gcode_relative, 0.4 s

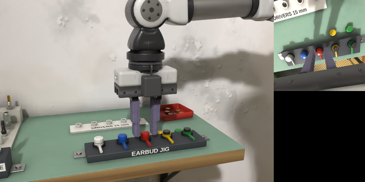R 626 88 38, 0 0 -100, -25 -97 0, 26. Camera 224 342 240, 83 -49 -25, -51 -86 0

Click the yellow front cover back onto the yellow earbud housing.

G91 G1 X7.2 Y-15.0 Z15.9
